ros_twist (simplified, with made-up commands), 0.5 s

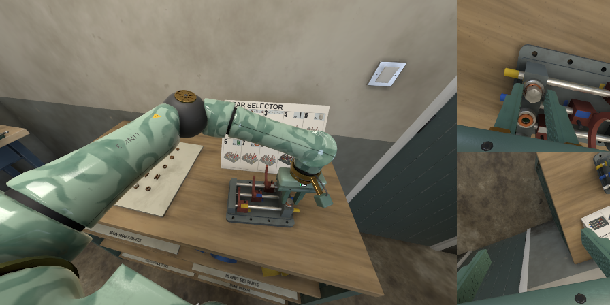R 516 -368 481, 0 0 -100, 0 100 0, 110. L 448 -54 99, 0 0 -100, -28 96 0, 27. Base. Camera 136 30 525, 70 27 -66, 36 -93 0

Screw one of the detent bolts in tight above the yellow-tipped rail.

right_twist: {linear: {x: 0.000, y: 0.000, z: 0.000}, angular: {x: 0.00, y: 0.00, z: 0.00}}
right_gripper: {position: 0.110}
left_twist: {linear: {x: 0.001, y: 0.000, z: -0.001}, angular: {x: 0.00, y: 0.00, z: 0.01}}
left_gripper: {position: 0.000}
cmd_vel: {linear: {x: 0.000, y: 0.000}, angular: {z: 0.000}}
